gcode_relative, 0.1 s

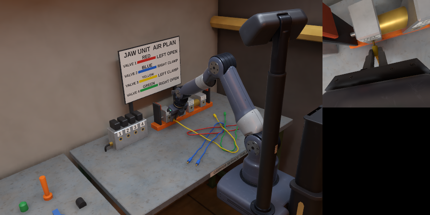R 661 -26 64, 45 0 -89, 0 -100 0, 14. Base. Camera -505 933 868, 72 -54 -43, -63 -78 -7

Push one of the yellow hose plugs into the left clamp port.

G91 G1 X2.0 Y-0.3 Z0.2 A0.0 B0.0 C0.0 S0.0
